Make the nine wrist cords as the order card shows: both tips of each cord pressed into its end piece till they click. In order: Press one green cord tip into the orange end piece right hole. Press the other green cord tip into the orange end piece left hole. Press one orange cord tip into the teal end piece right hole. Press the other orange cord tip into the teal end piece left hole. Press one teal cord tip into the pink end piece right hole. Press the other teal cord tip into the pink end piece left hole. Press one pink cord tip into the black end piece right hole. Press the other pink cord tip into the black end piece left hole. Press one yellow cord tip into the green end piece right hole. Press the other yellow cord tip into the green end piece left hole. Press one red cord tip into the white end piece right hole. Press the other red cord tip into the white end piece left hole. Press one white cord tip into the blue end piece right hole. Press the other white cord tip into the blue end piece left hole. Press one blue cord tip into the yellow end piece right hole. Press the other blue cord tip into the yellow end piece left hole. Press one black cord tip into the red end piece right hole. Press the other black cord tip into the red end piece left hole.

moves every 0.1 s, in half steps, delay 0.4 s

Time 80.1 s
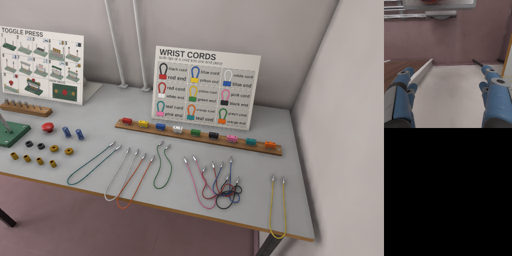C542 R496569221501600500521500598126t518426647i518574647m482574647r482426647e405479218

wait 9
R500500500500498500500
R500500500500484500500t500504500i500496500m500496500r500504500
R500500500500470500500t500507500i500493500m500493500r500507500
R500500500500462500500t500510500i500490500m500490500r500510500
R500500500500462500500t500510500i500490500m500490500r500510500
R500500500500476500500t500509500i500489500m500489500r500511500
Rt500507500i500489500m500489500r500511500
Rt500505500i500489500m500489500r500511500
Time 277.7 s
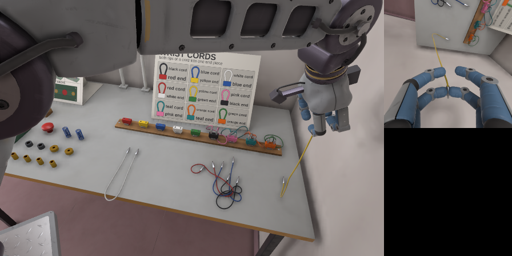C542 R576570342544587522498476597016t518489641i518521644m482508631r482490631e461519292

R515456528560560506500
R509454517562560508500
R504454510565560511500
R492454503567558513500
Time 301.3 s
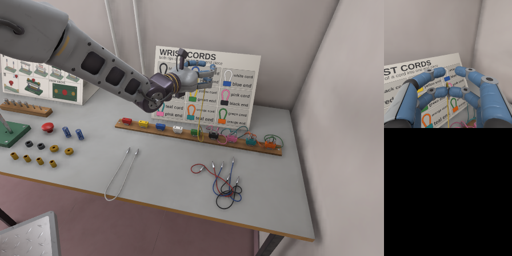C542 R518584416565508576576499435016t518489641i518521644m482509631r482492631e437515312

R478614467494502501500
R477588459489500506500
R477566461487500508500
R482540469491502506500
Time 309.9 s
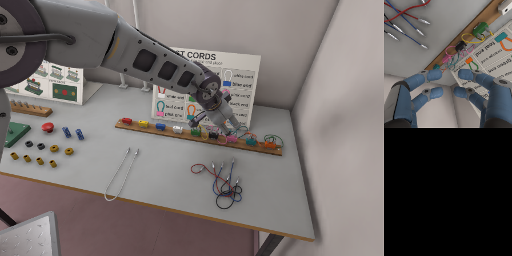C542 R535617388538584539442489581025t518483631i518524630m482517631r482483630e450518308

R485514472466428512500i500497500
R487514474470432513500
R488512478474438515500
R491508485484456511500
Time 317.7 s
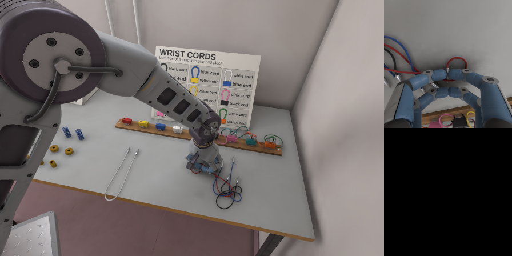C542 R520652372511598518414500551002t518490630i518509630m482506630r482494630e460527315

R508496462500586500500i500492496m500493496r500507496
R504496463498586500500t500505497i500491495m500491495r500508495
R499498462498584500500t500506496i500490494m500490494r500509494
R494500463498584498500t500507496i500489493m500489493r500510494
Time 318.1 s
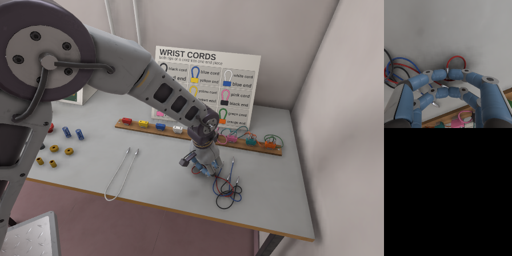C542 R521650367516598513438500578002t518490630i518509630m482506630r482494630e458525313

R488500464498586498500t500508495i500488492m500488492r500512493
R481502471500586500500
R475502474500586500500
R470502481498584500500m500488493
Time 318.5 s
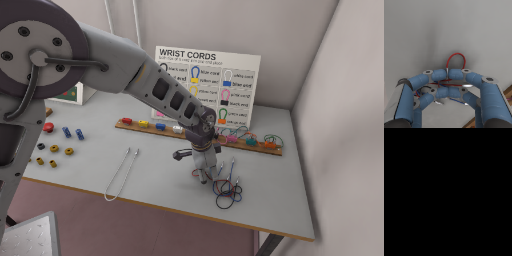C542 R522649359520598502492500600002t518490630i518509630m482505630r482494629e457524313

R467502485498584500500
R466504490500584500500
R464502490500586498500
R462504490498586500500
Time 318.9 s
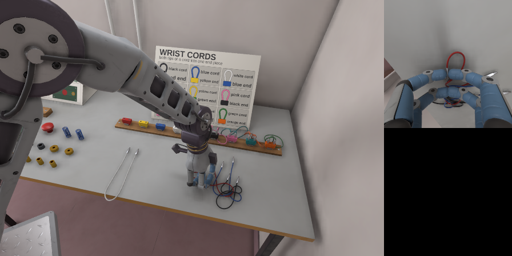C542 R518650352518598490550500587002t518490630i518509630m482505630r482495629e456523313

R462504492498584500500
R462504492500584500500
R460504493500584500500
R462504492500584500500
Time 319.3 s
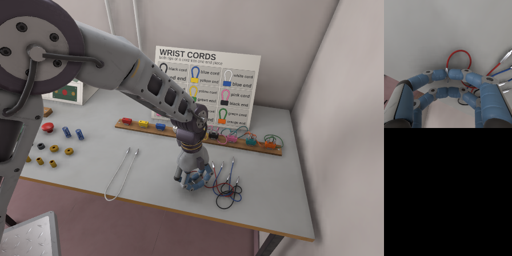C542 R510650350510598482590500544002t518490630i518509630m482505630r482495630e455524314

R462506494500584500500
R464504494500580500500
R466506494500572500500
R474504492500546500500
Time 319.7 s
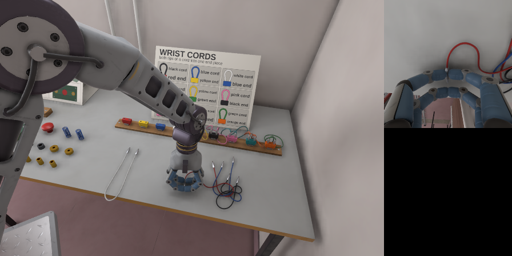C542 R502651348497598480599500487002t518490630i518509630m482505630r482495630e455524315

R480504489
R486504492t500507496i500489494m500490494r500510495
R491504495t500504498i500493496m500493497r500506497
R496504499i500494497m500495497r500505498
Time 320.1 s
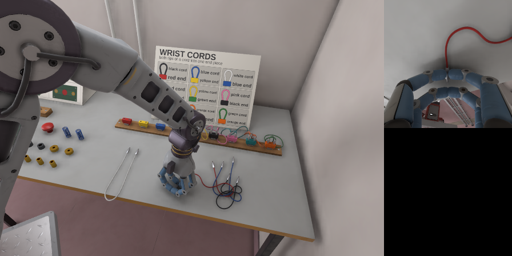C542 R495652347488598484579500438002t518490630i518509630m482505630r482495630e455523313

hold
hold
Rt500502499i500497498m500497498r500503498
Rt500499500i500499500m500499500r500501500
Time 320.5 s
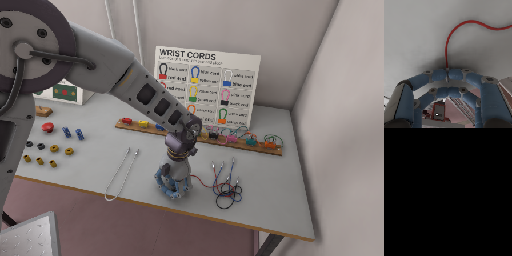C542 R492653346487598484577500436002t518490630i518509630m482506631r482494630e454522312

Ri500501500m500501500r500499500
Rt500499500
Rt500499500i500502500r500499499
Rt500498500i500502500m500501499r500499499
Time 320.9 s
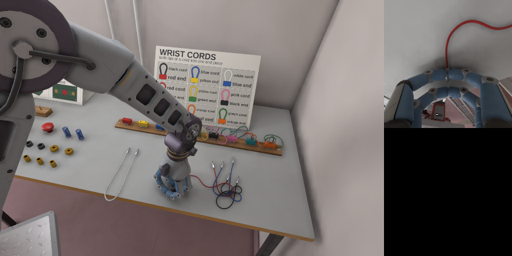C542 R492653346487598485577500436002t518490630i518509630m482506631r482494630e454522312

Rt500495500i500505500m500505500r500495500
Rt500493500i500507500m500510500r500491500
Rt500495500
Rr500494500
hold
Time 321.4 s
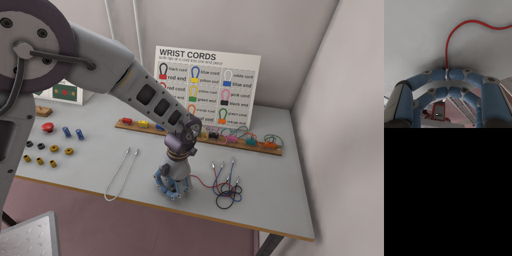C542 R492653346487598484577500436006t518488630i518510630m482508631r482492630e454522312

hold
hold
hold
R500498500
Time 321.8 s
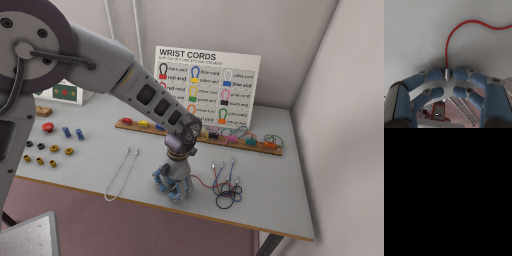C542 R492653346487598484577500436018t518482630i518517631m482517631r482484630e454522312

hold
R500498500
R500498500
R500490500
R500480500
R500468500
R500458500
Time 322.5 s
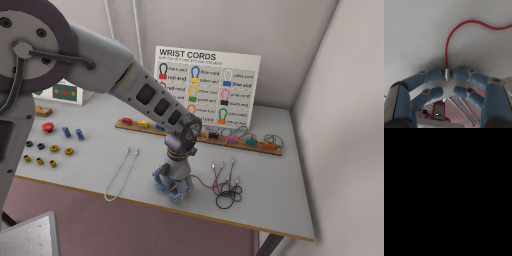C542 R492653346487598484577500436018t518482630i518517631m482517631r482483630e454522312

R503434504504500497500
R508400511512500490500
R510386512518500485500
R508402511516500487500
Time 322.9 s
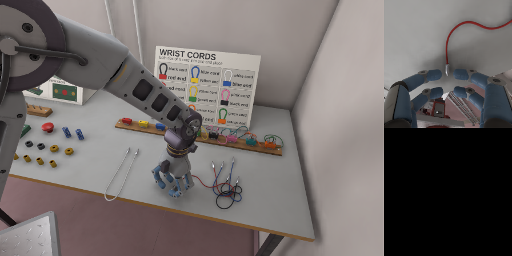C542 R492648346487598484577500436018t518482630i518517631m482517631r482483630e452520311

R505438507511500492500
R503472504
R502494502
hold
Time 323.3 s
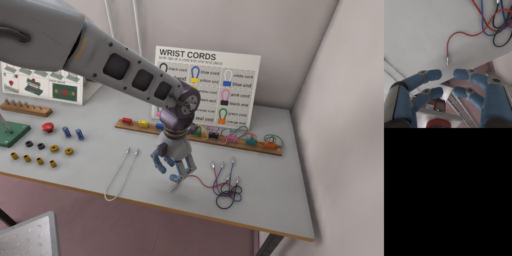C542 R494629348494600493577500436018t518482630i518517631m482517631r482483630e442513302

hold
hold
R503514504502502498500
R505530507503504495500
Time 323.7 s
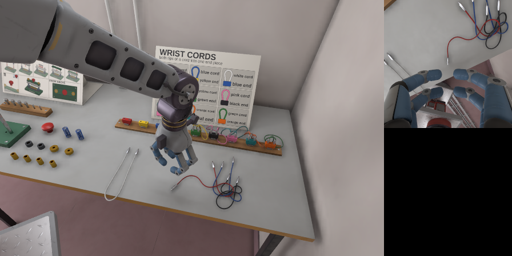C542 R494623349497600496577500436018t518482630i518517631m482517631r482483630e437510297

R510560512505506495500
R515584518505508495500
R518600519500506498500
R515596516496504503500
R510574509495502505500
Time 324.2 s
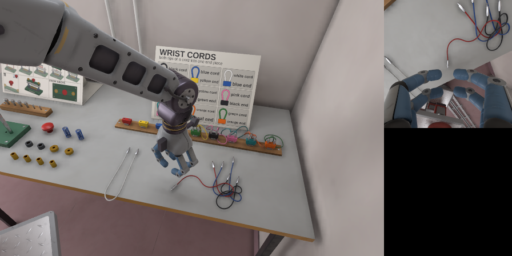C542 R495627350498600498576500435018t518482630i518517631m482517631r482483630e438511298

R505550503497502505500
R500532502
R500528500
R500524498
